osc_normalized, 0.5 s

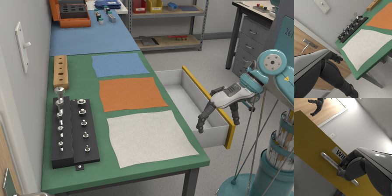R 217 -292 721, 87 1 -50, 50 1 87, 5, tips 16 38 124, 23 57 126, 3 58 125. L 436 129 942, 0 0 -100, -100 0 0, 96, tips 15 12 123, 21 -106 124, 4 -106 125. Base. Camera 815 699 1430, -23 -82 -53, -97 25 4

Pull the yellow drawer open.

[-0.080, -0.002, 0.000, 0.000, 0.000, 0.000, 1.00, 0.000, 0.000, 0.000, 0.000, 0.000, 0.000, 0.000, 0.000, 0.000, 0.000, 0.000, 0.000, 0.000, 0.000, 0.000, -1.00, 0.000, 0.000, 0.000, 0.000, 0.000, 0.000, 0.000, 0.000, 0.000, 0.000, 0.000, 0.000]
